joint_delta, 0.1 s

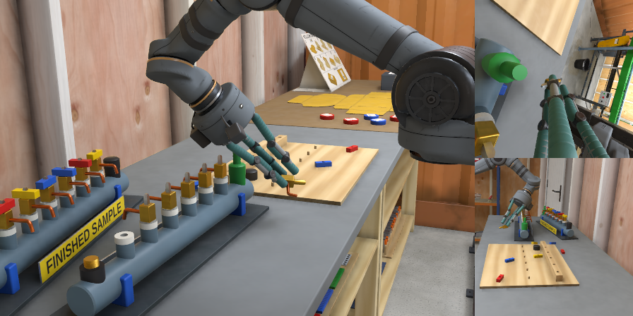R joints 4 8 53 79 -62 96 -10, 501 -234 93, -52 -44 -73, -11 -81 57, 21. Torso joints 732. Base. Camera 180 704 397, 39 -88 -27, -92 -40 -2

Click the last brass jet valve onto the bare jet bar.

R503501502497501500495479 B500520499
